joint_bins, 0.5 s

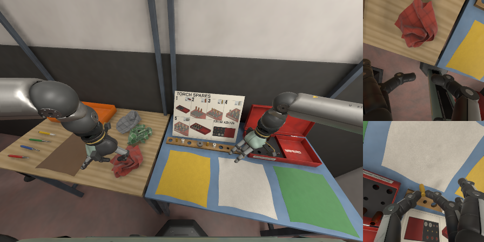R joints 104 62 -115 110 -73 8 26, 462 -333 108, -5 10 -99, -35 93 11, 5, tips 0 -13 144, 23 78 145, 0 10 147, -23 77 146. L joints 136 57 -129 140 -73 16 -97, 365 268 213, 0 1 -100, 10 -100 -1, 28, tips 0 24 129, 23 -102 129, 0 -22 130, -23 -103 129. Torso joints 789. Base. Head 0 45. Camera 136 0 668, 71 0 -71, 0 -100 0

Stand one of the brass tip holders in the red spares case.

126 120 127 83 126 140 92 0 128 128 128 128 128 128 128 128 128 128 128 128 128 128 128 128 128 128 128 57 128 128 128 128 128 128 128 128 128 128 128 128 128 128 128 128 128 128
